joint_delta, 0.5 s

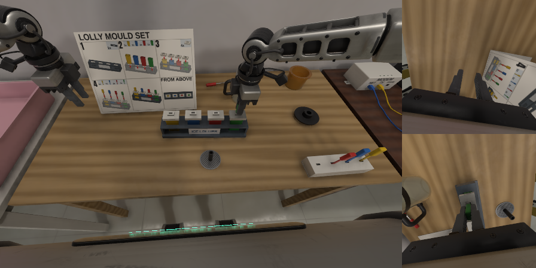R joints 94 35 -111 94 -88 71 -30, 465 -160 128, 0 0 -100, -100 4 0, 11. L joints 90 56 -97 81 -89 82 -68, 500 356 171, 0 0 -100, 100 -5 0, 28. Torso joints 428. Base. Head -4 57. Camera 110 -4 528, 54 -3 -84, -6 -100 0

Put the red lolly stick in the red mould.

R503501501502502503500515 B500500500
